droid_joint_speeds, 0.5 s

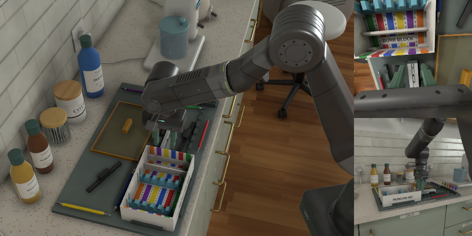R joints 26 43 76 0 61 -90, 527 -298 46, 0 0 -100, 90 -44 0, 36. Torso joints 441. Base. Camera 664 570 1007, -14 -70 -70, -98 19 0

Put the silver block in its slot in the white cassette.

[0.00, 0.02, 0.00, 0.00, -0.02, 0.00, 1.00, 0.000, 0.000, 0.000, 0.000]
